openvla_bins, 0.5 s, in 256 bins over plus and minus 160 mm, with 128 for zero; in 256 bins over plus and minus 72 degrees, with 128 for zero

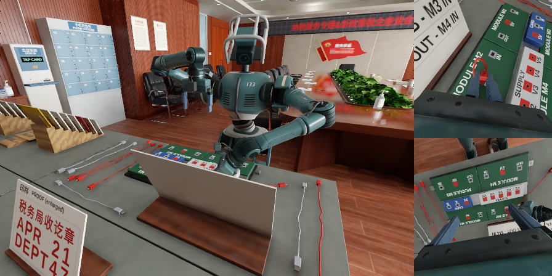R -43 -132 857, 1 92 38, 89 17 -42, 110. L 6 160 774, -68 61 41, 21 -37 91, 15. Base. Camera 512, -1 -92 -38

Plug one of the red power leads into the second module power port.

128 128 128 128 128 128 255 128 135 131 129 128 128 0 128 128 128
